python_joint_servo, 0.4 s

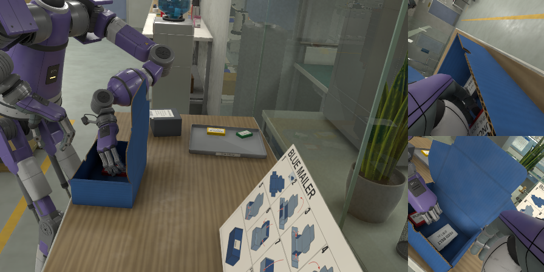R joints 54 107 -47 127 106 -33 -20, 369 -328 194, 0 0 -100, 79 62 1, 35, tips 15 22 124, 21 72 126, 4 71 125, -13 72 122. L joints 91 13 -113 111 8 -64 53, 396 -108 21, 43 12 -90, -41 91 -8, 44, tips 14 -15 124, 22 -76 126, 4 -72 125, -12 -68 121. Torso joints 453. Base. Camera 1042 -942 636, -35 83 -42, 90 42 8
right.servo_j([0.946, 1.863, -0.820, 2.221, 1.846, -0.582, -0.358])
right.gripper.move(0.035)
right.move_thumb(0.015, 0.022, 0.124)
right.move_index(0.021, 0.072, 0.126)
right.move_middle(0.004, 0.071, 0.125)
right.move_ring(-0.013, 0.072, 0.122)
left.servo_j([1.594, 0.227, -1.979, 1.942, 0.134, -1.120, 0.931])
left.gripper.move(0.044)
left.move_thumb(0.014, -0.015, 0.124)
left.move_index(0.022, -0.076, 0.126)
left.move_middle(0.004, -0.072, 0.125)
left.move_ring(-0.012, -0.068, 0.121)
torso.move(0.453)
base.move(0.000, 0.000, 0.000)

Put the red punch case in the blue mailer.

right.move_thumb(0.015, 0.021, 0.124)
right.move_ring(-0.013, 0.073, 0.122)
left.servo_j([1.594, 0.228, -1.978, 1.937, 0.138, -1.116, 0.929])
left.gripper.move(0.059)
left.move_thumb(0.014, -0.008, 0.124)
left.move_index(0.022, -0.085, 0.126)
left.move_middle(0.005, -0.086, 0.126)
left.move_ring(-0.012, -0.080, 0.121)
